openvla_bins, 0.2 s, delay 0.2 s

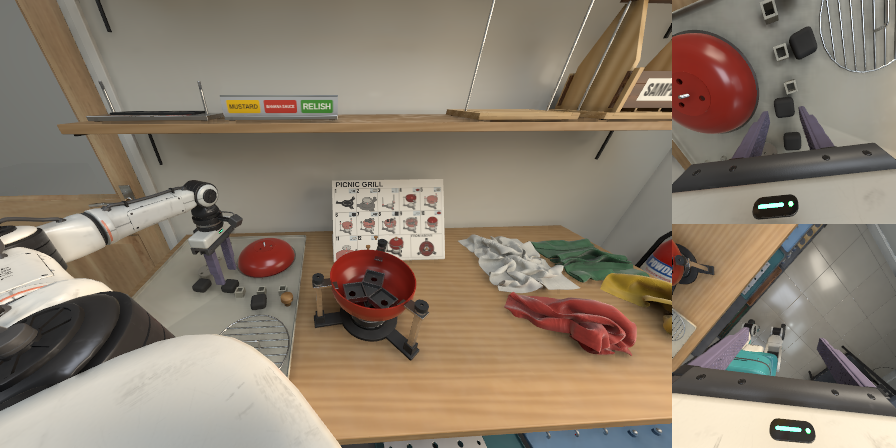R 308 136 28, 0 87 50, 64 38 -66, 128. L -335 149 682, 0 86 50, -10 50 -86, 55. Base. Head 50 30. Camera 1390, 0 -87 -50

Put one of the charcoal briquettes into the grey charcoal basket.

128 128 128 128 128 128 255 128 142 136 128 130 127 109 128 128 128 128 128
